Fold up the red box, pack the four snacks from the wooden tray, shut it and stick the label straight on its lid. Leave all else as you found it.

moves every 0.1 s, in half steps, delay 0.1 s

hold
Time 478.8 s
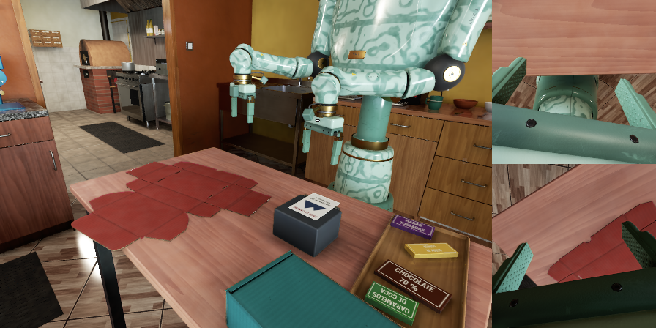C521 R494561508501600500551500414110e563510526 L553576447500600501449499586110e625512438

Le499500490
Le496500474
L502500500e495498463
Le496498474
hold
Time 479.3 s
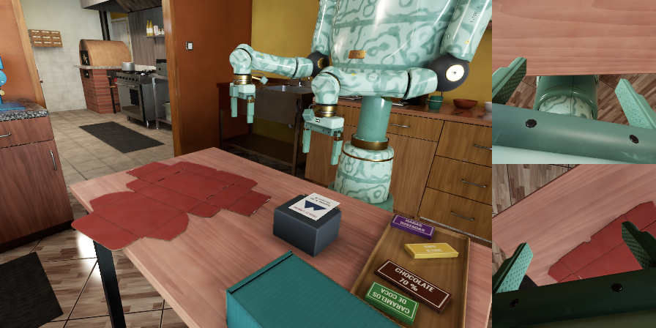C521 R494561508501600500551500414110e563510526 L553576447500600500449500586110e624512434

hold
hold
R500498500e494504522
Re489504539
Re489504535
hold
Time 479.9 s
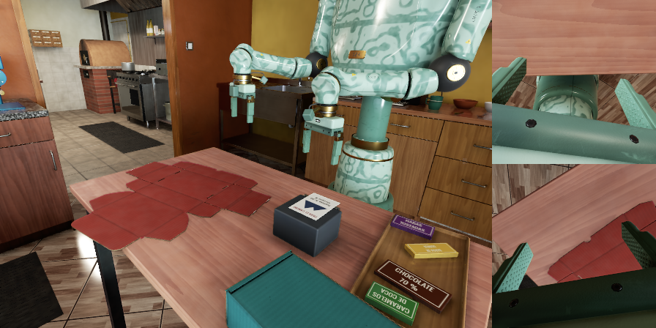C521 R494561508500600500551500414110e562511530 L553576447500600501449500586110e624512433

hold
hold
B501498500
B504491500
B509479500
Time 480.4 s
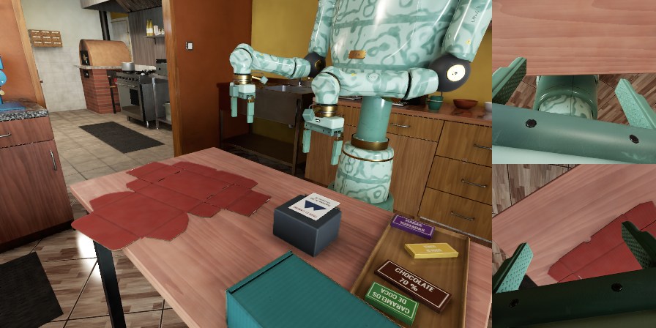C521 R494561508501600500551500414110e561511532 L553576447500600501449499586110e624512433

B514466499
B518455499
B521447499
B524442499
B525440498
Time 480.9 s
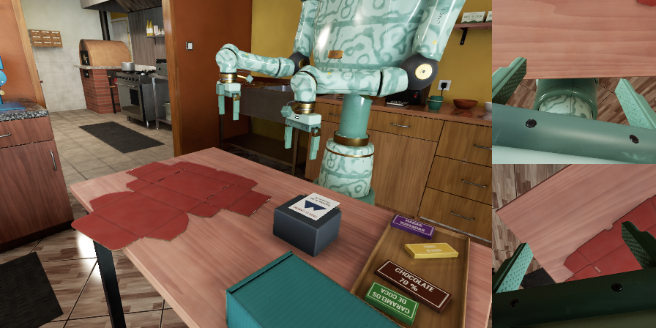C521 R481561519501600500551500414110e546511544 L540576457500600501449499586110e608512445

B525441499
B523444499
B520450499
B517459499
B512471499
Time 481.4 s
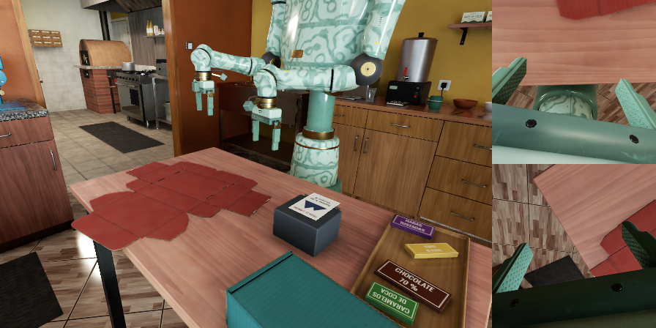C521 R452561541501600500551499414110e521511564 L511576479501600501450500586110e582512464

B507483500
hold
hold
hold
hold
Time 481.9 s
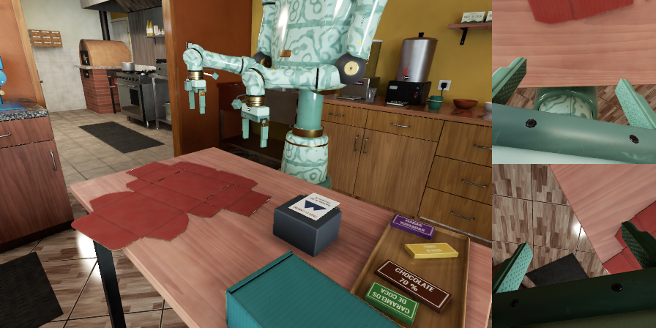C521 R445561546501600500551500414110e513511569 L504576484500600501450500586110e575512469

hold
E501500
E516495
E544486
E579475
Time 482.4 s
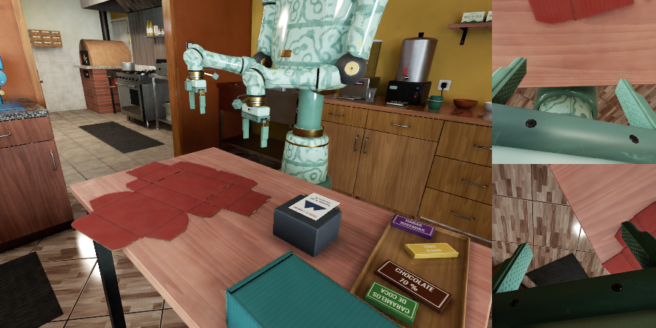C521 R445561546501600500551500414110e514511569 L504576484500600501450500586110e575512469

E609466
E626461
E626461
E608466
E575476
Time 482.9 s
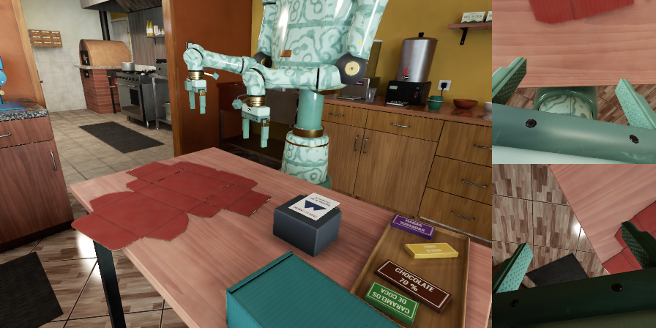C521 R445561546501600500551500414110e514511569 L504576484500600501450500586110e575512469

hold
hold
hold
hold
hold
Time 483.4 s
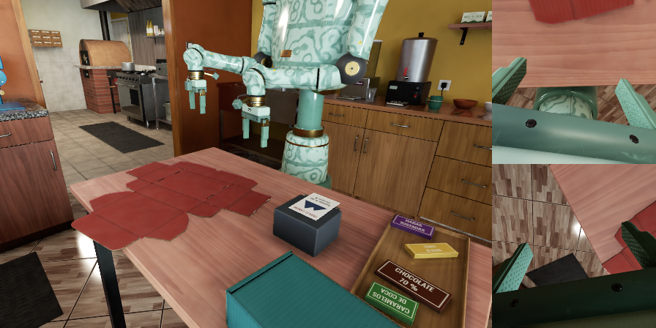C521 R446561546501600500551500414110e514511569 L504576484500600501450500586110e575512469

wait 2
R498500501501498502500
R489498509508488506500
R474496519519470513500
R456490532533450520500
R439484539548430525500
R423472542562412529500e470494544
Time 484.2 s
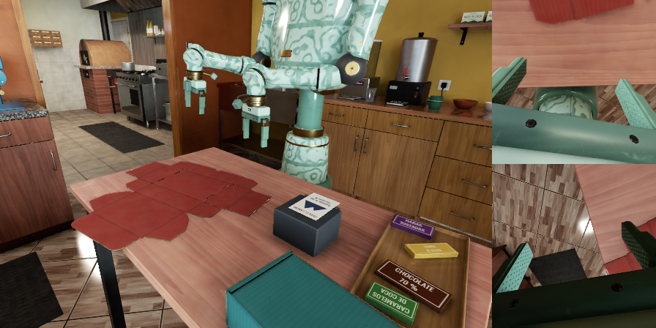C521 R440560550491599512566515427110e512511572 L504576484500600501450500586110e575512469

R412460539579396530500e466492556
R407446530593386528500e464488562
R411440513607380524500e465484564
R424438491620378521500e465480567
R443446470629380518500e468476570
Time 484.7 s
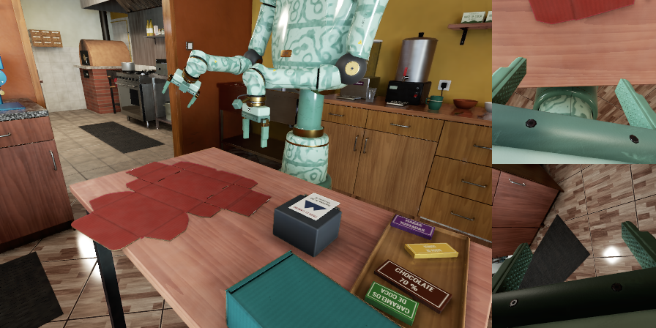C521 R418549558440567543580550533110e503508585 L504576484500600501450500586110e575512469

R468460456633386517500e469472571
R494482447635394516500e472468569
R518506450629404516500e474468565
R533524459616416516500e479468558
R545536472601428516500e482470550
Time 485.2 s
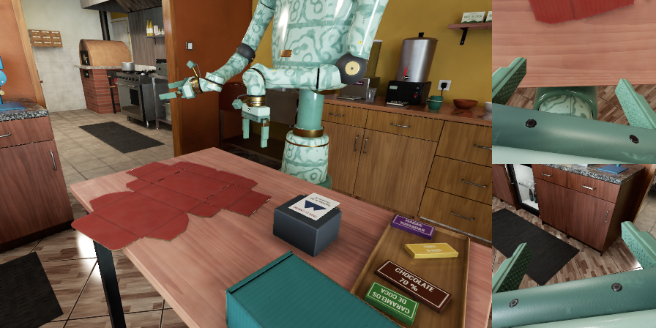C521 R412542548402518507500463593110e495501602 L504576484500600501450500586110e575512469

R547538484583442513500e487472540
R539534493562458510500e489480530
R524524498538472507500e493486519
R513512500518486503500
hold
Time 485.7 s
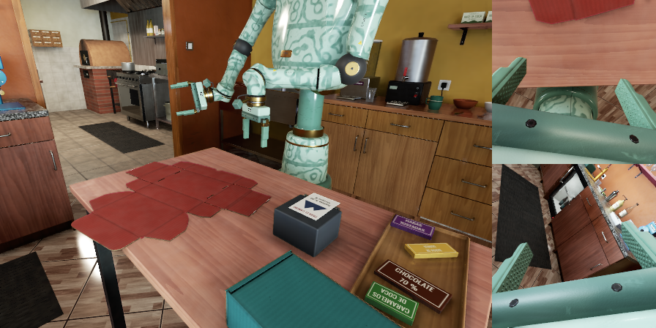C521 R422551544405514471474413542110e492495612 L504576484500600501450500586110e575512469

hold
hold
hold
R499498496501498502500
R497498484510492502500
R497496469520486504500
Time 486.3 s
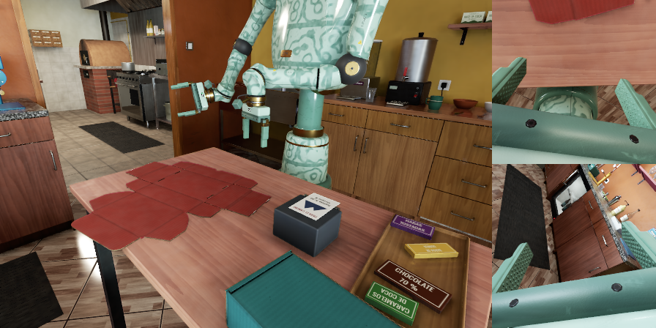C521 R422551543406515469473412539110e492495612 L504576484500600501450500586110e575512469

R497494453529478509500
R498492439539470514500e491502487
R498492428548462519500e490502485
R503490418556456526500e484500482
R508490408563448533500e477496480
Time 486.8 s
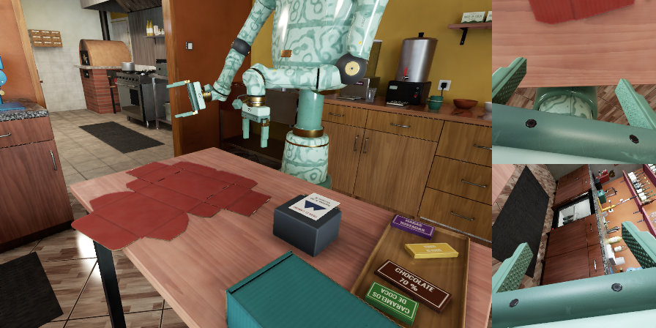C521 R421550531413517454478403506110e489495609 L504576484500600501450500586110e575512469

R513492405568442539500e475494477
R519492402573436548500e474494475
R526492401575428557500e472492474
R533494406576422564500e470490471
R535496415575418572500e468488469
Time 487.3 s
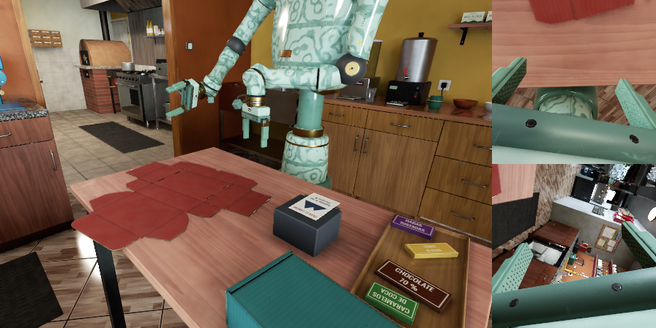C521 R425548506438525426529420448110e483494602 L504576484500600501450500586110e575512469

R541498425572412581500e467486468
R543500437569406586500e466484466
R540504455566402589500e467480465
R536506472558398590500e467478465
R532504485551394588500e469478466
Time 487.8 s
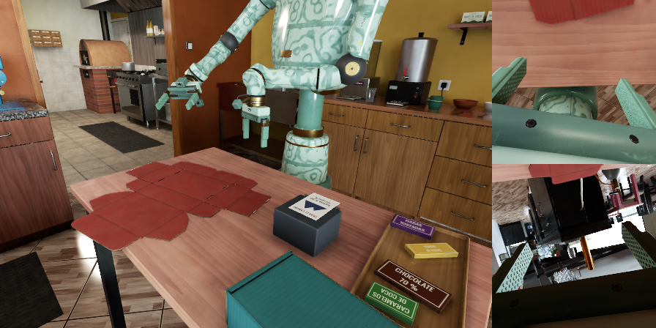C521 R435548488478548415597502476110e475491594 L504576484500600501450500586110e575512469

R526502499549390585500e469478466
R515500514546390582500e471476467
R507498523541390575500e471474467
R499494533536392567500e474472470
R490490540534396558500e475474471
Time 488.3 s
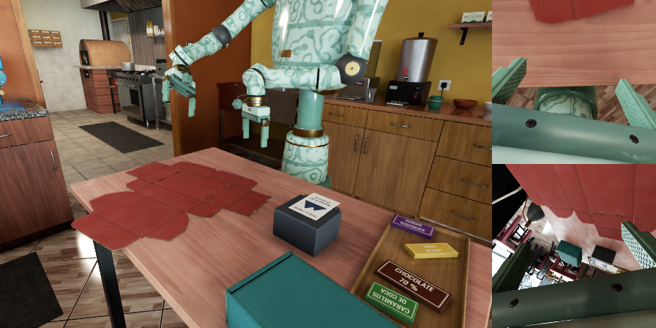C521 R440548488507576436545555570110e467485585 L504576484500600501450500586110e575512469

R482484544531400552500e479474473
R478482542529408543500e481476474
R475478542527416535500e483476477
R476478539526424528500e486480480
R476478534522436523500e489482484
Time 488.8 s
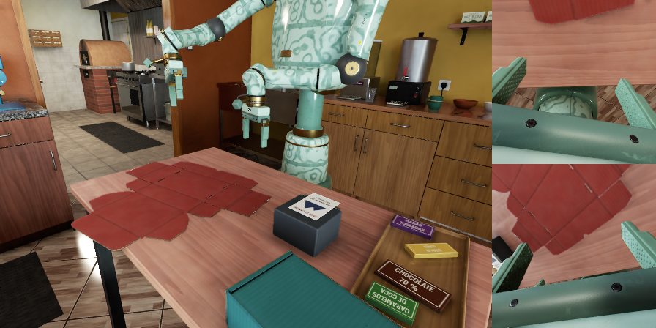C521 R435544499511594469452532582110e462478579 L504576484500600501450500586110e575512469

R479480528518448518500e491486487
R483482523516460513500e494488490
R487486516512472508500e495492491
R492492509507484505500
hold
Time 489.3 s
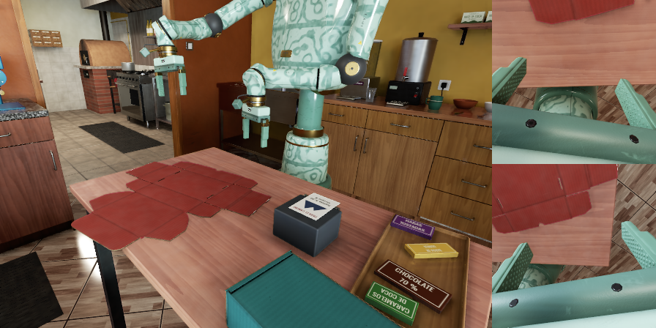C521 R430540506506599489418512555110e460475576 L504576484500600501450500586110e575512469

hold
hold
R503500500500500500460 L500478487501492502460
R503500500500500500460 L498456470503484503460
R503500500500500500460 L496434456503476503460
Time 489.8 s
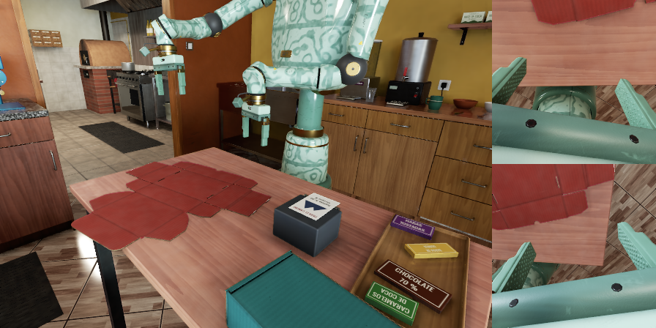C521 R429539506506599490416510553087e459474576 L504573482500600501447499585095e576512469

R503500500499500498464 L495422449504470505460
L494414444504468505465
R498498501500500500500 L496414443504468505500e494498518
R500498500 L496414443504468505500e484496521
L496416443503468503500e477496507
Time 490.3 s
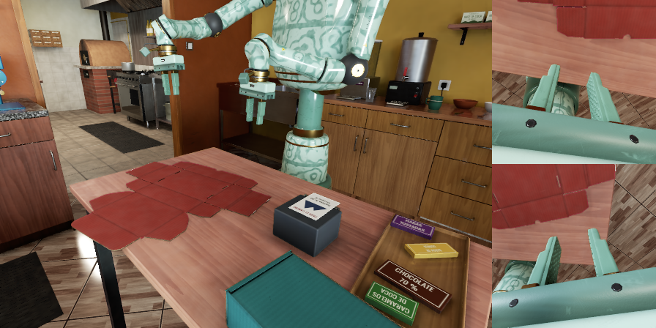C521 R429539507506599490416511553035e460474576 L503553469495600505427493568035e578512473

L495428451503472503500e477496491
L496444461503478503500e478496493
L497468479501488502500e484498500
L499488493
L500498500
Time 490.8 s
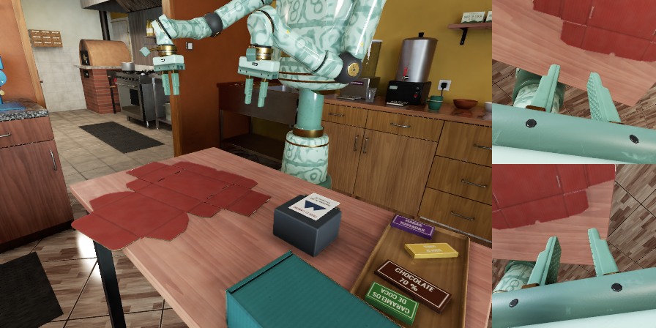C521 R430539506506599490416511553035e460474576 L502539460491599506416489553035e573511473

hold
R500500500
R500504500 L500504500e500504500
R500514500e502516499 L500514500e498514501
R501526502e502530499 L500526500e500526503
R501536502e500540500 L501536502e501536502
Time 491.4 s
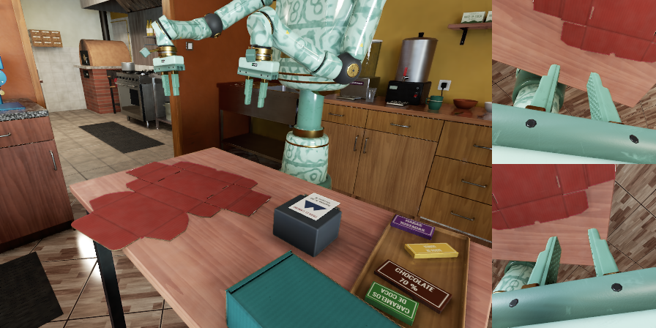C521 R429541506506599490416511553035e460476576 L502540460491599506416490553035e573512473

R500544500e502546499 L501544502e502542496
R500552500e502550496 L502552499e507546489
R502550499e500550497 L500550500e505544488
R503546500e500546500 L500544500e502544487
R501542502e498544501 L500540500e503544485
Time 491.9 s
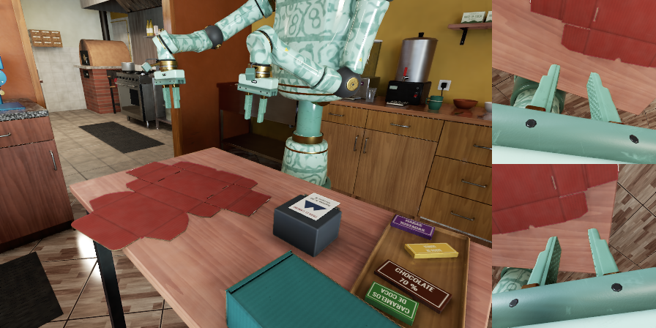C521 R429553506506599490416511553035e460488575 L502552459492599506416490553035e574523471

R501542502e497544500 L501542502e504544483
R500540500e497544500 L501540502e502544490
R500540500e497544500 L500542500e500544494
R500540500e497544500 L500542500e497544500
R500542500e497544500 L500542500e500544500
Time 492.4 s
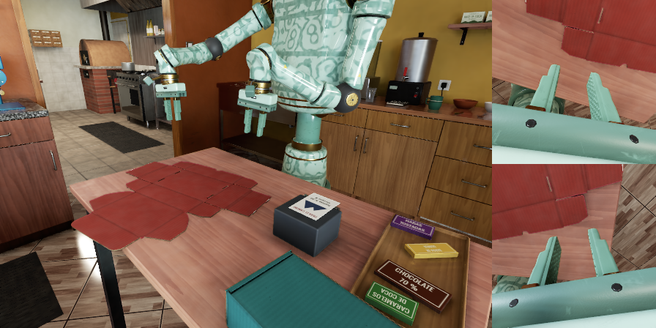C521 R430564506506599490416511553035e460499576 L502563460491599505416490553035e574534468

R500542500502500499500e496544501 L500540500e498544501
R501542502e496544501 L502542499e498546501
R501544502e495546504 L501544502e498546501
R500544500e495546504 L501544502e498546501
R500546500e497548503 L500546500e500546500
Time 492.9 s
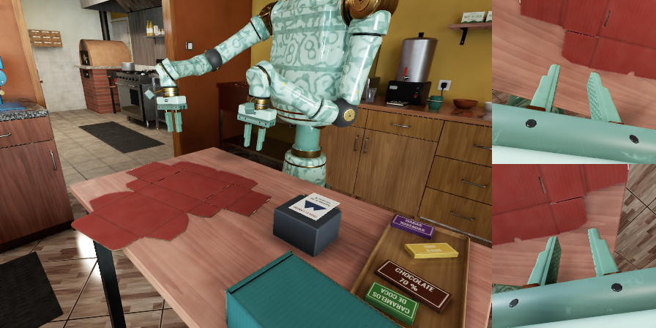C521 R430575507507599490416511553035e459511576 L502574460491599506416490553035e574546468

R500542500e495548504 L500544500e498544501
R500542500e495546504 L502542499e498544501
R502542499e495546504 L501542502e498544501
R501542502e494546505 L500542500e498544501
R500540500e494544505 L500540500e498544501
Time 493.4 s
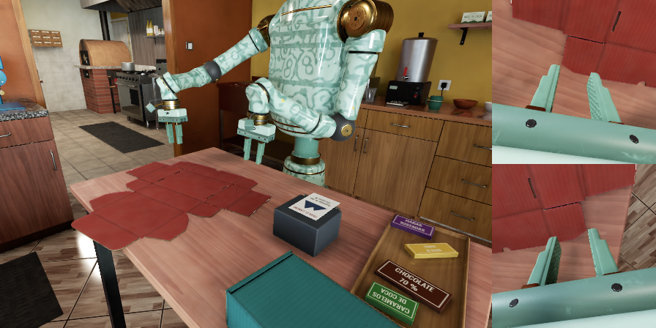C521 R430587506507599490416511553035e457523577 L502586460491599506416490553035e574558469

R500536500e491542505 L502536499e497544505
R500528500e490538506 L500528500e492542515
R500516500e492524507 L500518500e492528512
R500504500498500501500
hold
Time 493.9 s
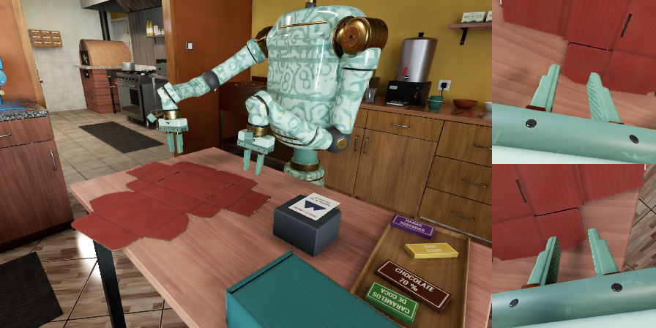C521 R429595507507599490416511553035e455533578 L502594459491599506416490553035e573568471

hold
hold
hold
R500542497506500498500 L500542503
R502574496510500494500 L498578504
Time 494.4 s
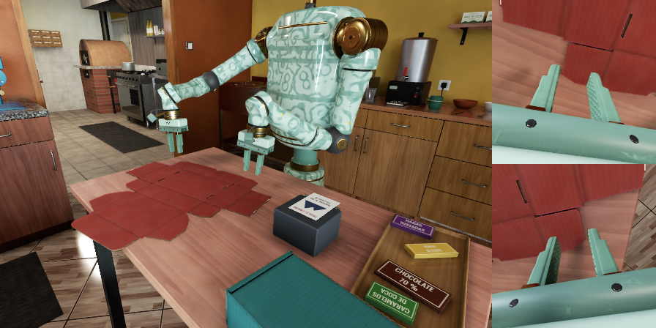C521 R429595506506599490416511553035e455533578 L502595459491599506416490553035e573568471

R503566495509500495500 L499570498500502500500
R500532497 L499536498
R501514502 L501516504
R503510500 L503510503
R502508499 L503510503
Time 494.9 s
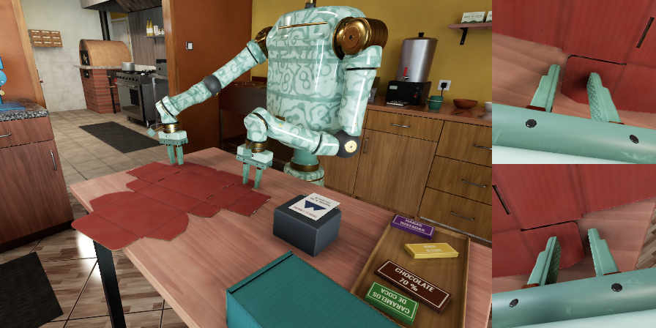C521 R429607506509599495416510553035e458537571 L501607459491600505416490554035e577568461

hold
hold
R510508494 L492508509
R518508490 L485506513
R521506487 L483504514
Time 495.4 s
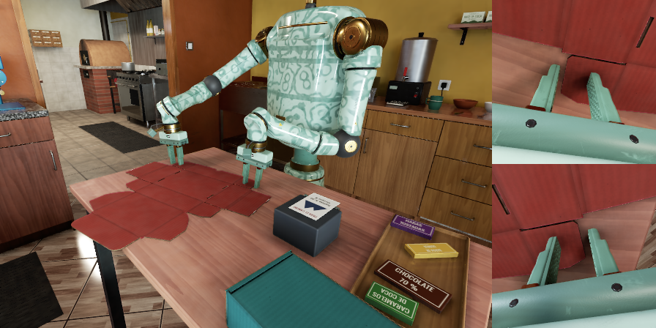C521 R430607506508600495416509554036e458537571 L501607459492600504416491554036e577568461

R516504489 L485502510504498505500
R512488492495498491500 L490486506505498509500
R513470491492498488500 L488468508508500512500
R520452486490500485500 L484450511510500515500
R522452486487500482500 L483452514513500518500
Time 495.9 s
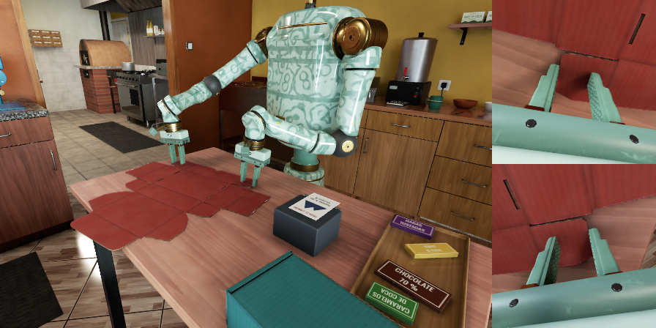C521 R431604505510599494416511553037e457536572 L499604461490599506416488553037e575568463

R503486497486500480500 L501486504514500520500
R481526511489500481500 L523524490513500518500
R479540513492500488500 L524538488508500512500
R494532505 L510530494
R507518496 L494518505
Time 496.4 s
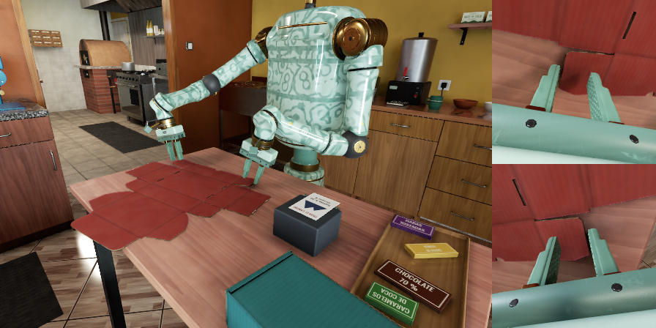C521 R430603505523596486419527552035e457536572 L501603460477596514418473551035e584568460

R515502493 L486502512
R518476487 L484476511
R521458490 L484456509500502500500
R530460495499504498500 L491460505501506502500
R538478507499510496500 L500476497501510502500
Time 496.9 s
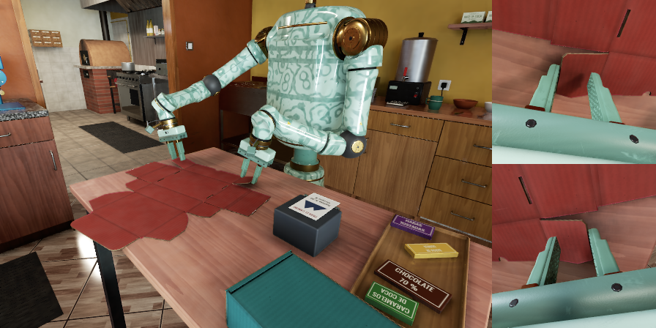C521 R433601504522597486419526552036e457536573 L499601461477596514419473552036e581568461

R550492518500516497500 L512490490501516502500
R558496524499520498500 L517496486500522500500
R570500530499526498500 L523500480500526500500
R578500533499530498500 L523500478500530500500
R583500532500532497500 L523500475500532500500
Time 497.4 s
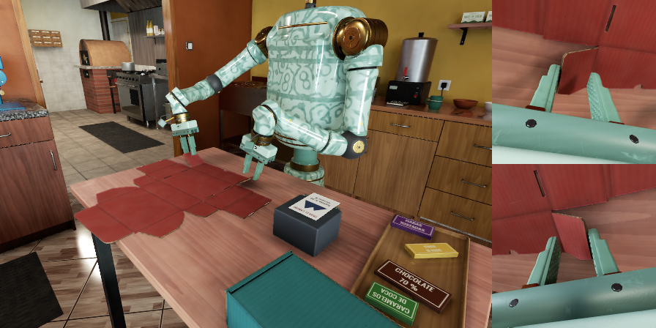C521 R445598509520596482428527563036e459537586 L501598458479596518428473564035e582568457

R581500530500530497500 L519500476500532500500
R573502524502528499500 L516500479502528499500
R562500518500524500500 L513500484502524499500
R549500514499518498500 L510500487500518500500
R538500510499514498500 L507500489500514500500
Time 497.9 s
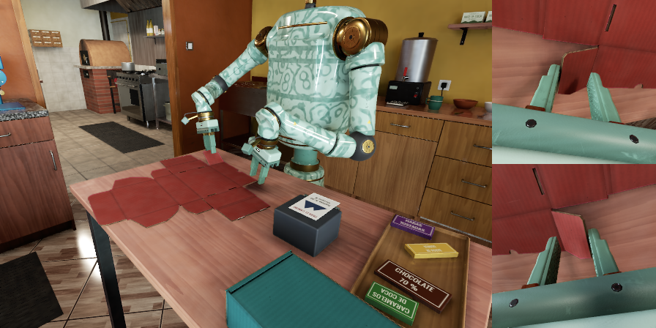C521 R463598515516596478445527579036e464538600 L506598453484596522445473579035e584566448

R521500506 L503498495500508500500
hold
hold
hold
hold
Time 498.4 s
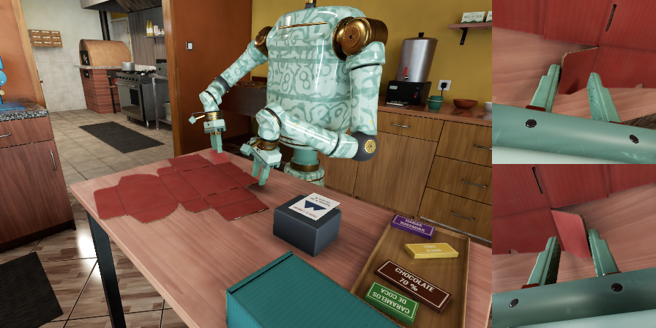C521 R469598517514596476452528583035e466539602 L507598451486596524452473583035e584565446

R495500497500498500500 L487486519500498500500
R492500494500496500500 L473472536500496500500
R495496491500496500500 L465468554e456506516
R501492492 L461474559503498503500e457506526
R505488490 L462486564513498510500e473508536
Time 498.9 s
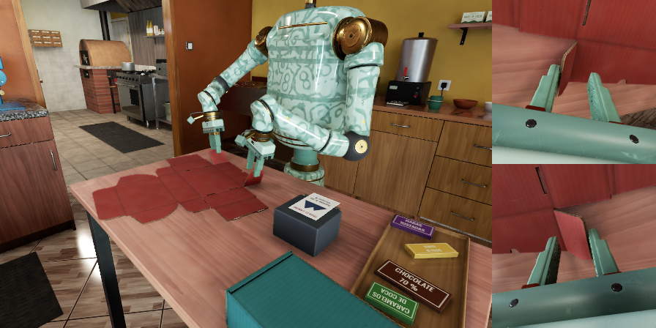C521 R468598516515596477450527582036e465539601 L501593459486596523450473582035e579566447

R508488491 L463498561523500515500e490508543
R509488489 L467518557527500516500e503510550
R510488487 L471532549526500515500e509508548
R513486481 L479548537518500511500
R516484473 L487552525508500506500
